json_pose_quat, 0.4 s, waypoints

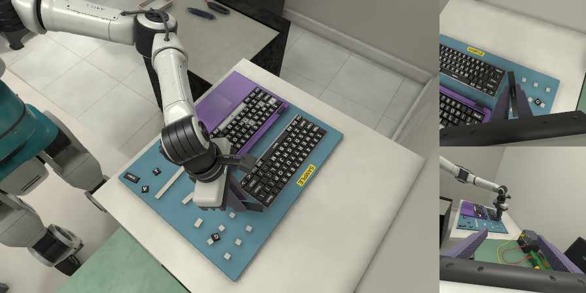R 432 -206 1117, 54 82 -19, 83 -48 29, 128. L 630 279 929, 32 18 -93, 49 -87 0, 16. Base. Camera 747 79 1559, -33 39 -86, 79 62 -2
{"right": {"position": [0.432, -0.206, 1.117], "rotation": [0.213, -0.617, -0.462, -0.600], "gripper": 0.128}, "left": {"position": [0.630, 0.279, 0.929], "rotation": [0.047, -0.950, -0.248, -0.181], "gripper": 0.016}, "base": [0.000, 0.000, 0.000]}

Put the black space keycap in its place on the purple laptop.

{"left": {"position": [0.607, 0.308, 0.941], "rotation": [0.019, -0.976, -0.102, -0.190], "gripper": 0.014}}
